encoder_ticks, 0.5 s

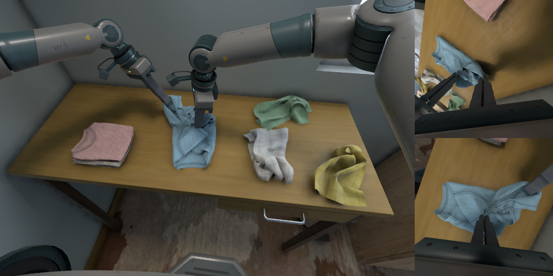R joints 97 5 -110 89 -81 64 -24, 583 98 888, 0 11 -99, 96 26 3, 4. L joints 87 50 -96 90 -68 63 -1, 652 224 918, 1 -50 -87, 57 72 -41, 3. Torso joints 697. Base. Head 7 53. Camera 131 12 1414, 60 7 -80, 12 -99 0
3154,2100,793,3057,1125,2779,1771,4,3038,2611,959,3076,1278,2767,2036,3,697,0,0,2048,2127,2648

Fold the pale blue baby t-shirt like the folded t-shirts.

3183,2139,804,3067,1165,2768,1861,6,3038,2611,959,3075,1278,2768,2036,0,697,0,0,2048,2126,2647
